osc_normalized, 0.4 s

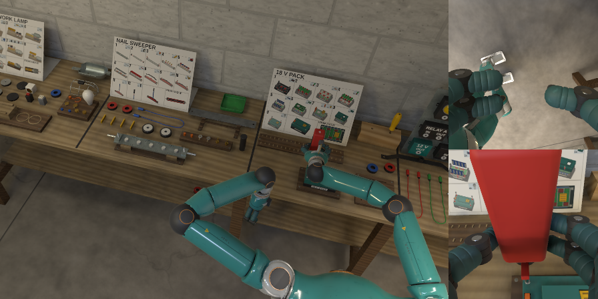R 705 141 214, 91 0 -40, 0 -100 2, 35, tips 0 -26 145, 12 26 146, -12 26 146. L 345 324 172, 0 0 -100, 93 -36 0, 33, tips 0 26 129, 12 -24 131, -12 -24 131. Base. Camera -485 337 1485, 64 10 -76, 22 -97 6

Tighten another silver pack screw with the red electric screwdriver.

[-0.004, -0.002, 0.015, -0.004, 0.004, 0.107, 0.68, 0.000, 0.000, 0.000, 0.000, 0.000, 0.000, 0.000, 0.000, 0.000, 0.000, 0.000, 0.000, 0.000, 0.000, 0.000, 0.46, 0.000, 0.000, 0.000, 0.000, 0.000, 0.000, 0.000, 0.000, 0.000, 0.000, 0.000, 0.000]
